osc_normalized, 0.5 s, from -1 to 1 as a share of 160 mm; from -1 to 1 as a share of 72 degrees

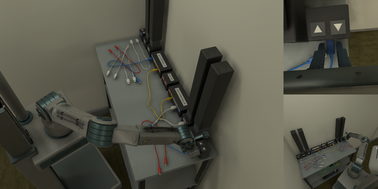R 531 -504 39, 39 -13 -91, -32 -95 0, 22. Base. Camera -1 -788 1168, 37 50 -78, 81 -59 0

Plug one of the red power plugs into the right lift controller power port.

[-0.081, 0.031, 0.151, 0.000, 0.005, -0.042, 0.61, 0.000, 0.000, 0.000]
